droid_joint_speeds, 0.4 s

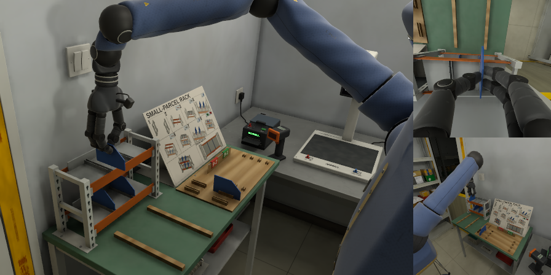R joints 122 5 -115 79 -70 37 74, 834 120 278, -1 7 -100, -1 100 7, 0, tips 0 -11 175, 15 8 177, -15 8 177. Torso joints 609. Base. Camera 150 787 769, 43 -79 -44, -86 -51 6

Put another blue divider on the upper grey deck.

[-0.04, -0.11, -0.11, -0.28, 0.00, 0.11, -0.16, 1.00, 0.000, 0.000, 0.000, 0.000, 0.000, 0.000, 0.000, 0.000, 0.000, 0.000, 0.000, 0.000, 0.000]
